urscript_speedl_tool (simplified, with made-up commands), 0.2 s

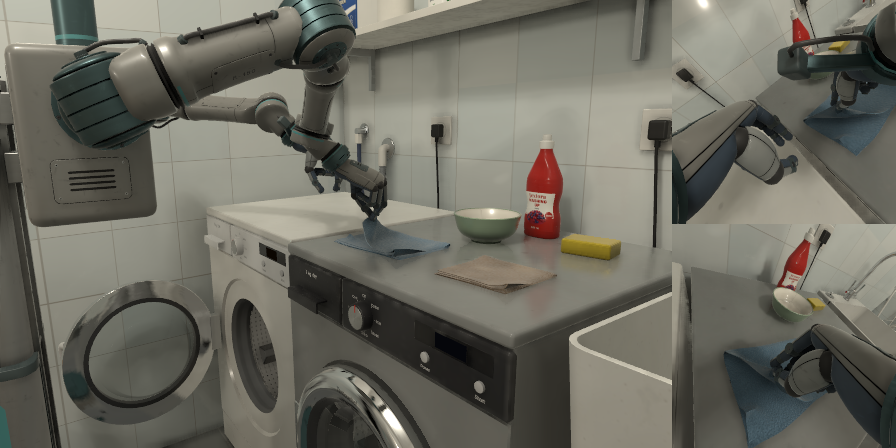R 74 194 1055, 9 97 21, 98 -4 -22, 0, tips 19 46 120, 30 55 121, 6 50 122, -8 29 64, -17 31 56. L -21 145 1167, 13 97 -19, -96 7 -27, 23, tips 15 -29 122, 24 -66 123, 6 -67 123, -9 -31 78, -18 -32 70. Camera 1107, 0 20 98, 100 2 0

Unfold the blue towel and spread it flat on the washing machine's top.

right: speedl(in_tool([-0.006, 0.118, -0.021, -0.09, 0.70, 0.19]), a=5)
right: rq_move(255)
right: set_thumb([0.000, 0.000, 0.000])
right: set_index([0.000, 0.000, 0.000])
right: set_middle([0.000, 0.000, 0.000])
right: set_ring([0.000, 0.000, 0.000])
right: set_little([0.000, 0.000, 0.000])
left: speedl(in_tool([0.098, -0.024, 0.070, -0.11, -0.25, 0.34]), a=5)
left: rq_move(193)
left: set_thumb([0.000, 0.000, 0.000])
left: set_index([0.000, 0.000, 0.000])
left: set_middle([0.000, 0.000, 0.000])
left: set_ring([0.000, 0.000, 0.000])
left: set_little([0.000, 0.000, 0.000])
